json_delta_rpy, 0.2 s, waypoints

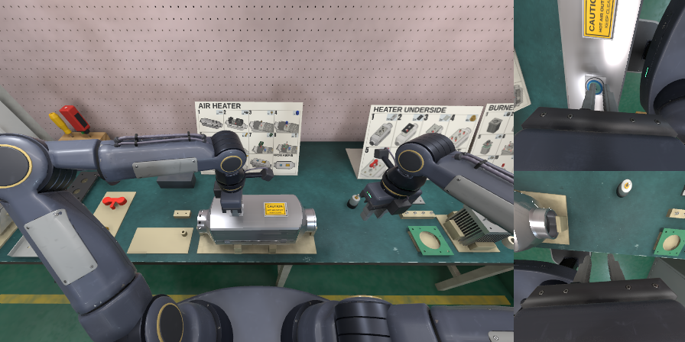R 320 -310 192, 0 0 -100, 17 -99 0, 30. L 349 61 168, -2 0 -100, -100 -1 2, 13. Base. Head 0 49. Camera 50 -1 678, 66 0 -75, 0 -100 0

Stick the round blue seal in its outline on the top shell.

{"right": {"position": {"x": 0.2, "y": 0.2, "z": 0.0}, "rotation": {"roll": -0.1, "pitch": 0.1, "yaw": 0.9}}, "left": {"position": {"x": -2.0, "y": 0.0, "z": -10.0}, "rotation": {"roll": 0.0, "pitch": 2.1, "yaw": 0.0}, "grip": 0.11}, "base": {"forward": 0.0, "left": -0.1, "turn_left": 0.0}, "head": {"pan": -0.8, "tilt": 0.0}}
